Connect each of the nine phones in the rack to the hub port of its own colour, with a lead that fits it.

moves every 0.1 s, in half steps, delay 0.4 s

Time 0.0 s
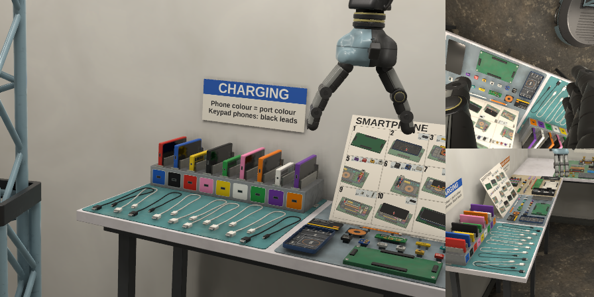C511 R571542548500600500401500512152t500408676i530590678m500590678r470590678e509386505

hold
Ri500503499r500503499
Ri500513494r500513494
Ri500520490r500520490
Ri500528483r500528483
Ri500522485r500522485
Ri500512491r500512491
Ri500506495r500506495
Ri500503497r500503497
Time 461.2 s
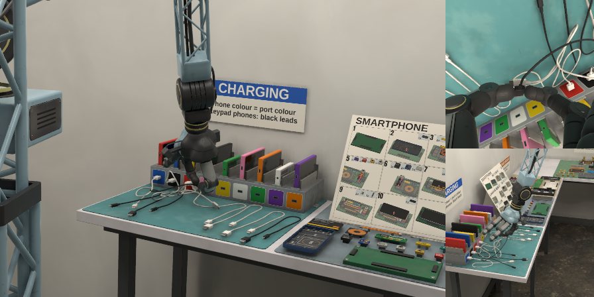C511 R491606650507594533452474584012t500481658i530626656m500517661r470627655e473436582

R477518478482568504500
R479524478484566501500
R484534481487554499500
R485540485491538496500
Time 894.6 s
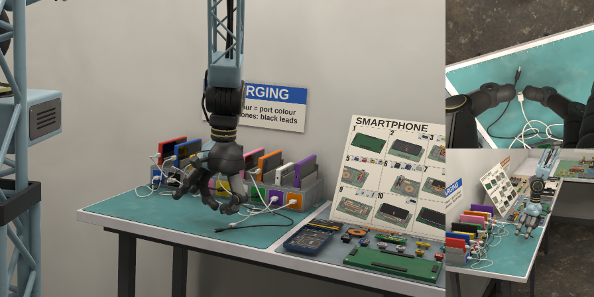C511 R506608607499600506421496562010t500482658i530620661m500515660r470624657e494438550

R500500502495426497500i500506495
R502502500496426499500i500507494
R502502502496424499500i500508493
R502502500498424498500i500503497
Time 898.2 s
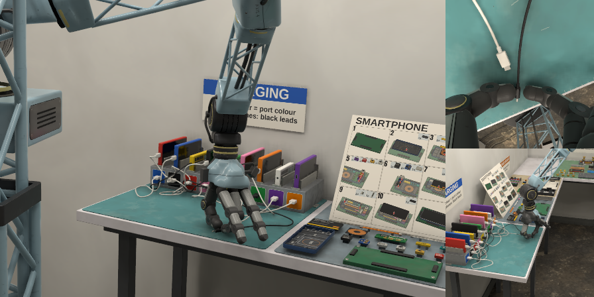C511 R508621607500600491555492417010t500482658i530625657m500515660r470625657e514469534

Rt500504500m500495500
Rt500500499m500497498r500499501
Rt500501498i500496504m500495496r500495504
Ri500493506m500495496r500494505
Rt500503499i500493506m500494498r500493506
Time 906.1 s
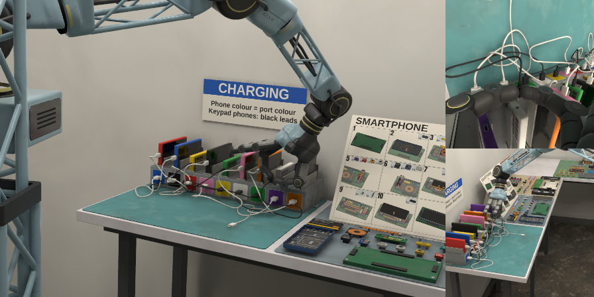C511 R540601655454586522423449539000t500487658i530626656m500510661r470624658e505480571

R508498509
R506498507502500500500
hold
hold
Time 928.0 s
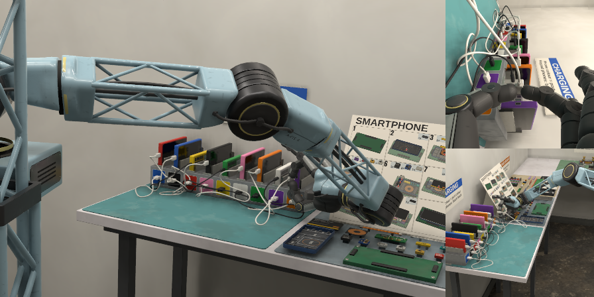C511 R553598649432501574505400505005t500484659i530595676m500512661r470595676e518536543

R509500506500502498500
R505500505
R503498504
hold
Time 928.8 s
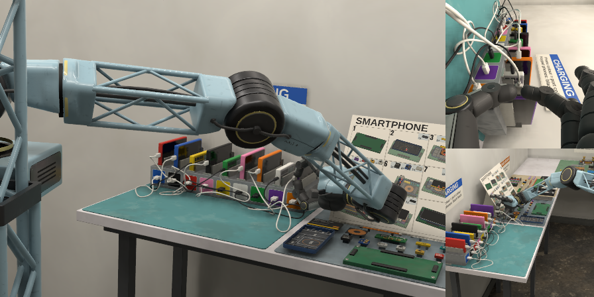C511 R556598652433502574504400506005t500484659i530595676m500512661r470595676e517540546

R499502504
hold
R498498502
R500498502
R501500504
R501500504
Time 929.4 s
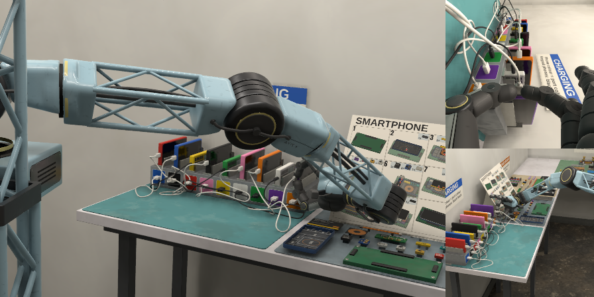C511 R556598652433501574504400506005t500484659i530595676m500512661r470595676e517540547

R501500504
R501500504
hold
Rt500509495m500486492r500500501
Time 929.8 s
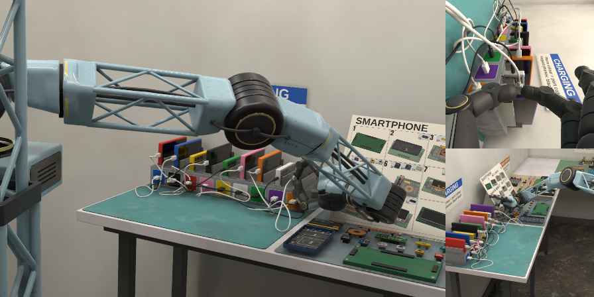C511 R556598653433501574504400506005t500484659i530595676m500512661r470595676e517541547

Rt500510494m500484490
Rt500511493m500482489
Rt500513492m500479487r500499500
R501500504t500514491m500478485
R501500506
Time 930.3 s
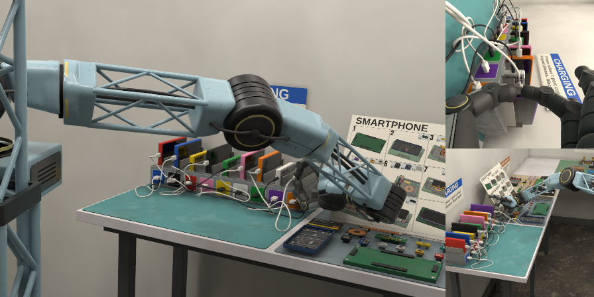C511 R556598653433501574504400506005t500484659i530595676m500512661r470595676e517541548

R504500507
R504500509
R502500508
R501500506
hold
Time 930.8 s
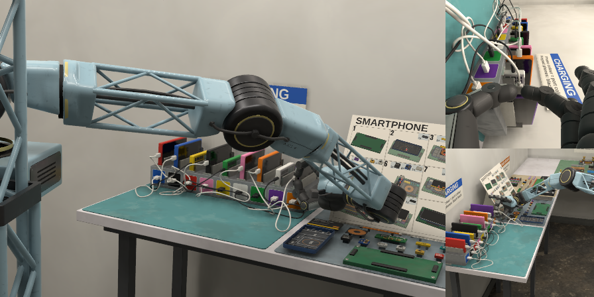C511 R556598653433501574504400506005t500484659i530595676m500512661r470594676e517542548

hold
hold
R494498489
R489494476498500500500
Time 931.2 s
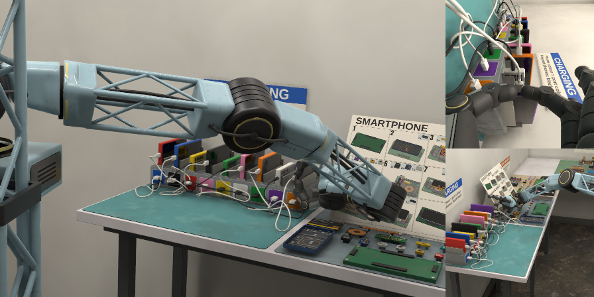C511 R557598655433502574504400506005t500484659i530595676m500512661r470594676e516543549

R480480461495500503500
R472468457487500505500t500513492m500479487
R469464460466498511500t500512493i500499500m500481488r500499500e505390458
R469464468446498515500t500513492m500479487e496382472
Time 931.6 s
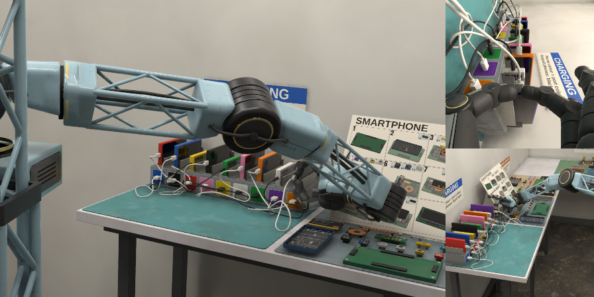C511 R556598654433501574504400506005t500484659i530595676m500512661r470594676e517539546

R470468474437502520500t500515491m500478485e485378497
R470472476433504520500i500501500r500501500
R471476478432508518500
R471480480432510516500
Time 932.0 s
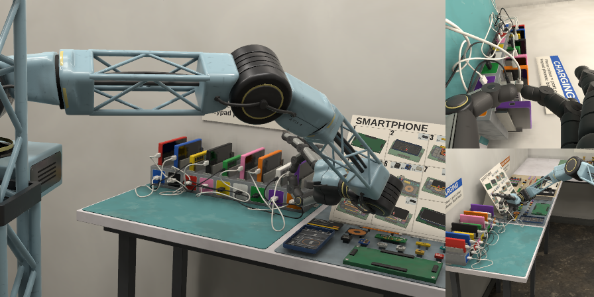C511 R550592645433510574511403523004t500484659i530594676m500512661r470594676e519517537

R471484480432514516500
R470488482432518514500
R470490484433522512500
R472492483433524512500
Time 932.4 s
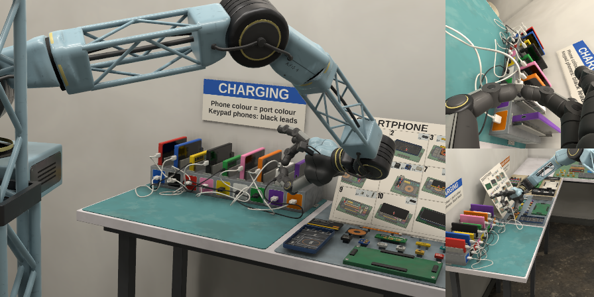C511 R544587639434534567527428564004t500484659i530595676m500512661r470595676e512493542

R472496483435526510500
R472500483436528507500
R470500486435532503500
R470504486437534501500
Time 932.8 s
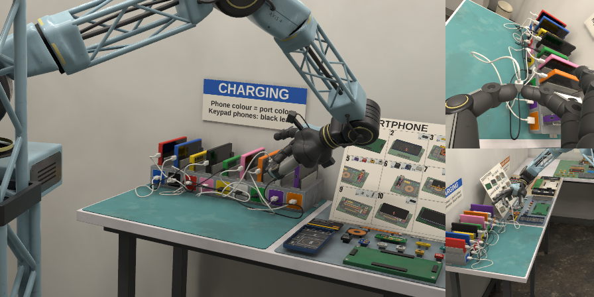C511 R538585635438557554546471584004t500484659i530595676m500512661r470595676e501475551

R470508486438536499500
R470510486440540496500
R471514488441542494500
R469516488441542492500
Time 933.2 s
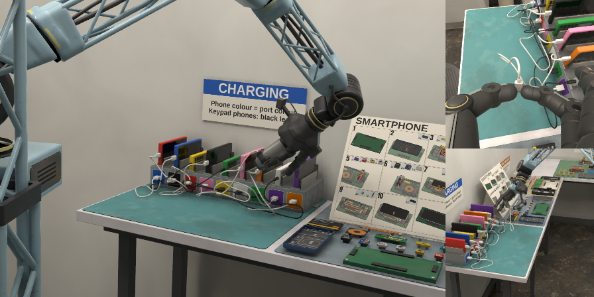C511 R532586631445575536566513574004t500484659i530595676m500512661r470595676e488463563

R471520488442542488500e428494576
R471524488446542485500e426500577
R471528488449544482500
R470530486449544480500
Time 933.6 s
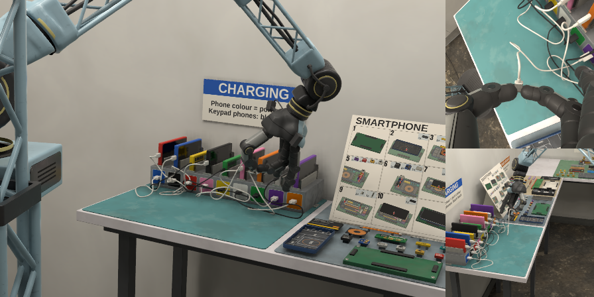C511 R526588627454588516585537538004t500484659i530595676m500512661r470595676e474458576

R471534488450544476500
R471540488453544473500
R471546488457542470500
R473548487459540470500
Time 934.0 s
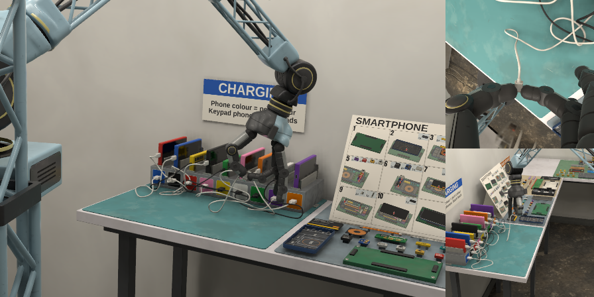C511 R520593623466594494594534493004t500484659i530595676m500512661r470595676e460459592

R471554490468532476500
R475558489478522482500
R485552489488510490500
R491540496
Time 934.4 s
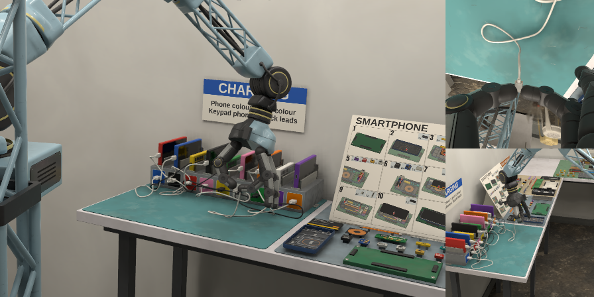C511 R515601620478593472589507454004t500484659i530595676m500512661r470595676e445466608

R496522499t500513491i500499500m500480487
R498508498500500500500t500510493i500498501m500485491r500498501
Rt500508495m500488494
Rr500499500
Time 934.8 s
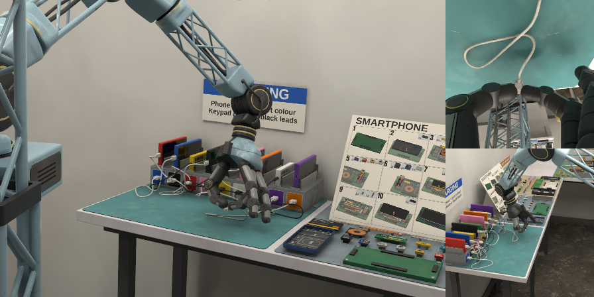C511 R511612618483591462581490442004t500484659i530595676m500512661r470595676e440475615

Ri500501500
Ri500508496m500488493r500508496
Ri500513494r500513494
Ri500512493r500513493
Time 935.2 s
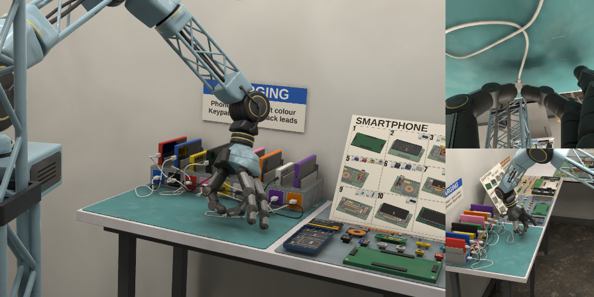C511 R510614617483591462581490442004t500484659i530593677m500512662r470593677e440475615

Ri500512493r500512493
Ri500512492r500512492
Ri500512492r500512492
Ri500511491r500511492
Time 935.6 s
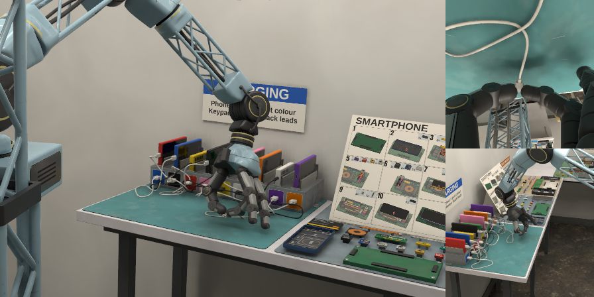C511 R510614617483591462581490442004t500484659i530600674m500512662r470599674e440475615

Ri500510492r500509493
hold
hold
R500506500
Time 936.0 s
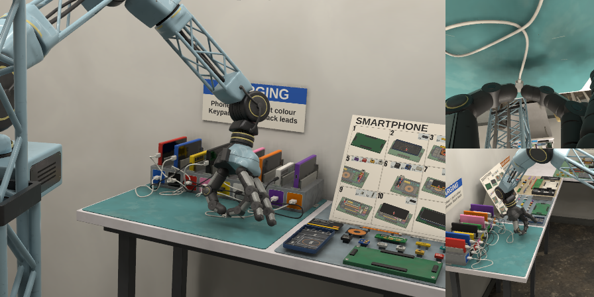C511 R510614617483591462581490442004t500484659i530617664m500512662r470616664e440475615

R500512500
R500520500
R500524500
R500524500
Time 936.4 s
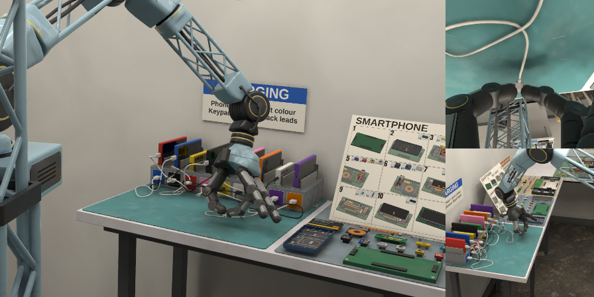C511 R510614617483591462581490442004t500484659i530625657m500512662r470623658e440476615

R500518500
hold
R500502500
hold
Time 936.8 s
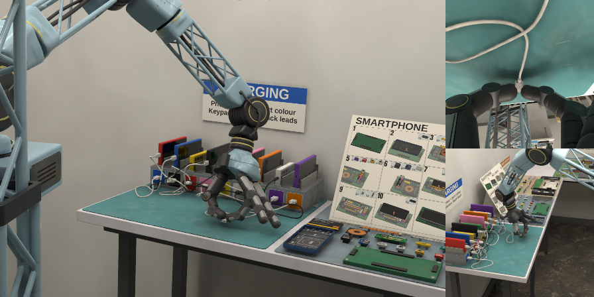C511 R510619617483591461581490442004t500484659i530625657m500512662r470623658e441479617

hold
Rt500504498i500501499m500494497r500502499
Rt500500499i500499500m500499500r500499500
Rt500499500i500499500m500501500r500499501
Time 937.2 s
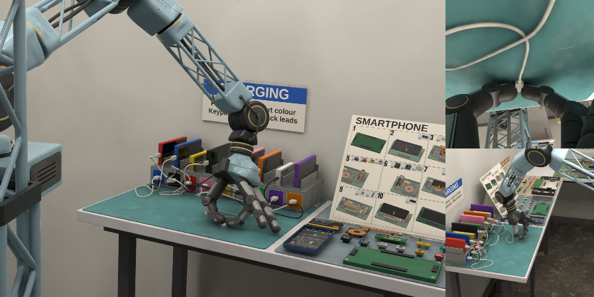C511 R510620617483591462581490442004t500484659i530625657m500512662r470623658e442479617

Ri500501499
Rt500498500m500502500
Rm500502500
Rt500493500m500506500
Rt500493500m500506499r500501499
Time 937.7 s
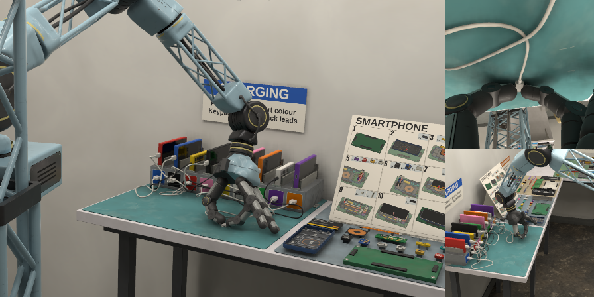C511 R510621617483591462581490442005t500484659i530620661m500512662r470623658e442479617

Rt500493500i500502498m500504499
Rm500501499
Rr500501499
Rt500499500i500503497
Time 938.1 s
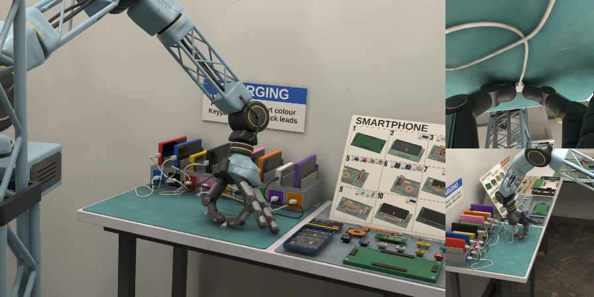C511 R510621617483591462581490442012t500481658i530623659m500516662r470623658e442479617

hold
hold
Rt500501501
hold
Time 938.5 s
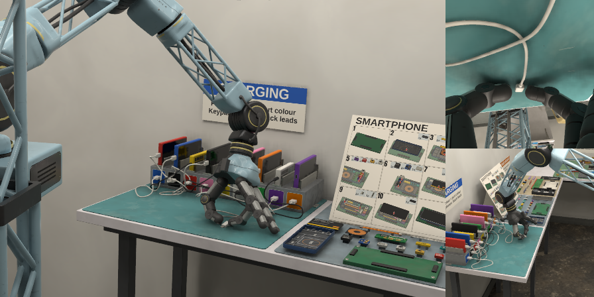C511 R510621618483591462581490442019t500477658i530622659m500518661r470624657e442479617

R500498500t500502501
R502494500
R502488502t500502500
R503482505t500502500
R504478507
R505480505
R503486504
hold
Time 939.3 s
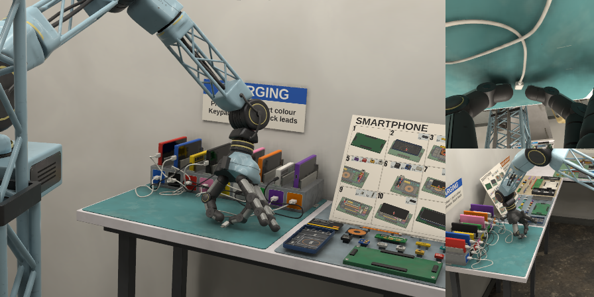C511 R511618618483591462581490442017t500478658i530622659m500518661r470624657e441478616

R500498500
hold
hold
R500496498507502494500
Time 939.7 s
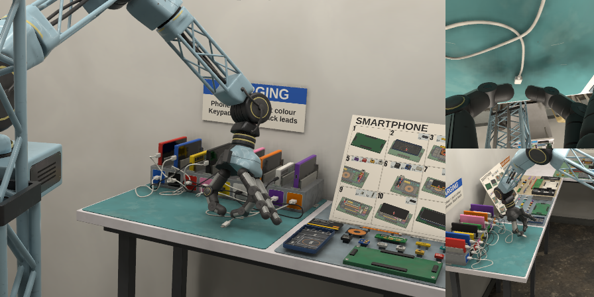C511 R511615619483591462581490442016t500479658i530622659m500518661r470624657e441477616

R499494496516506488500
R497498495525510481500
R497508495528512478500
R497520496519510486500
R500526498
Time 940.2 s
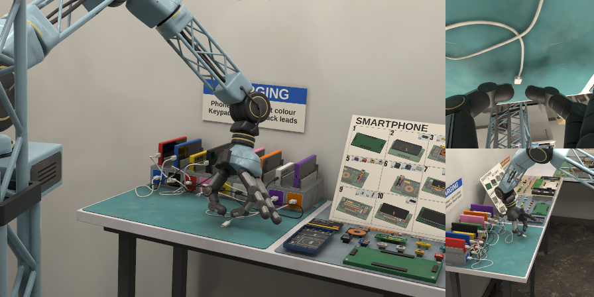C511 R512615619486593467579490440016t500479658i530622659m500518661r470624657e440473614

R500528500502500500500
R500520500
R500510498
hold
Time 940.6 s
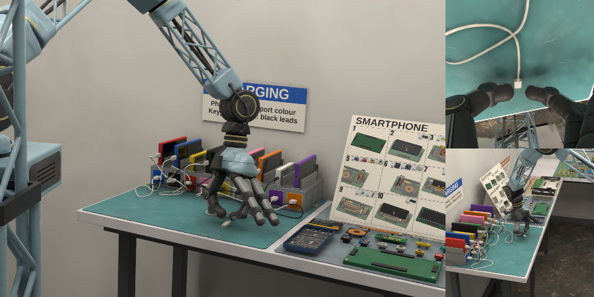C511 R511618618495598480574491434016t500479658i530622659m500518661r470624657e438466610

Rt500501500
hold
hold
R500500500
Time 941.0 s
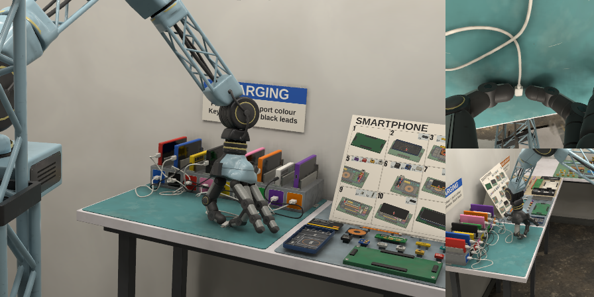C511 R511621618495598481574491434015t500480658i530622659m500518661r470624657e440468611

R500496500
R500494500
R498492500
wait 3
Rt500503500i500503497m500496499
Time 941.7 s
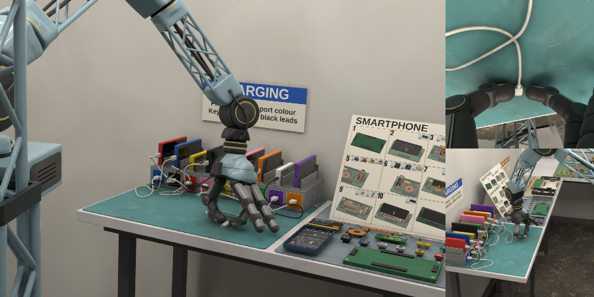C511 R511620618495598481574491434015t500480658i530622659m500518661r470624657e440467611

Rt500505500m500494499
hold
Rt500504500i500503497m500495500
Rt500504500m500496500
Rt500500499i500503497m500498499r500499501
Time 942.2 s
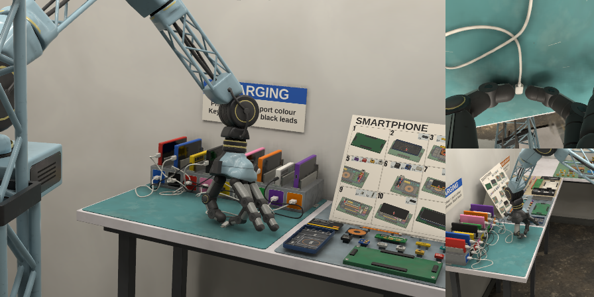C511 R511620618495598481574491434012t500482658i530622660m500517660r470624657e439467611

Rt500502497i500500499m500494496r500495505
Rt500504496i500496503m500490493r500493506
Rt500505496i500494505r500493506
Rt500507496i500494504m500490494r500492506
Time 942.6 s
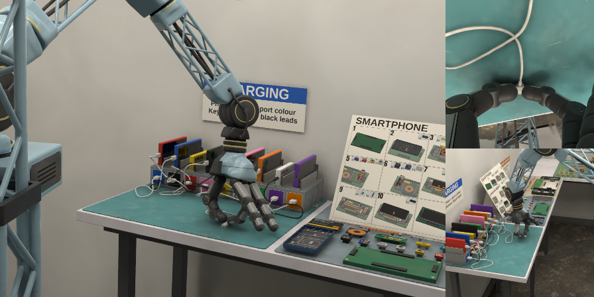C511 R511620618495598481574491434005t500485659i530621660m500513661r470624657e439467611

Ri500496503m500490495r500492506
Ri500496502r500492506
Ri500495503r500492505
Rr500492505
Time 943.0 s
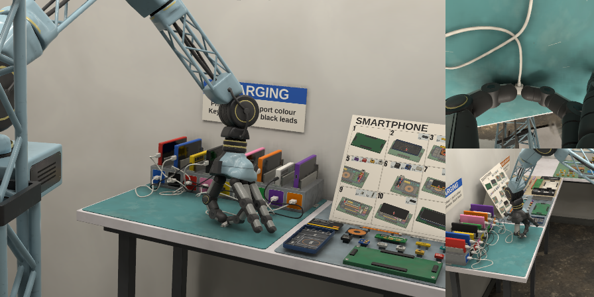C511 R511620618495598481574491434005t500484658i530613667m500512659r470618663e439467611

Ri500494504
Ri500494503r500494503
hold
Ri500497502r500496502
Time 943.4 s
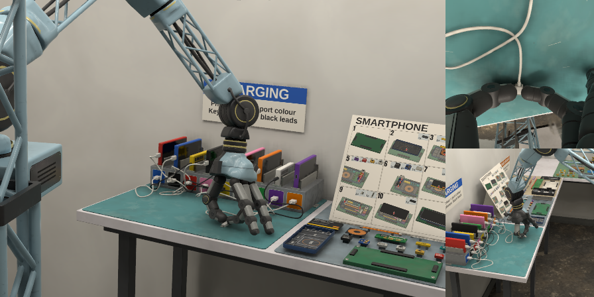C511 R511620618495598481574491434005t500484658i530608670m500512659r470609669e439467611

R500498500i500494503r500495502
R500494500498500500500
R500490500496500503500i500497501r500496502
R500486500495500505500i500497501r500497501
R502482500495500505500i500497501
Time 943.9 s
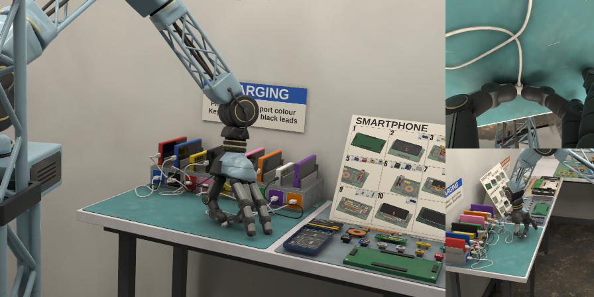C511 R511620618495598481574491434005t500484658i530603673m500512659r470599674e439467611

R500480500495500505500i500496502
R500480500495500505500
R502484500495500503500
R502488500
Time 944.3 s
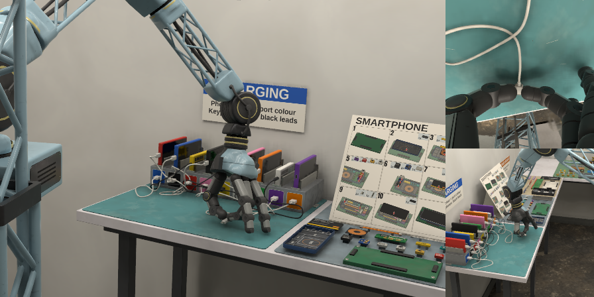C511 R511617618493597478575490434005t500484658i530598675m500512659r470594676e439467611

R498494502498500502500
hold
R500500500
hold
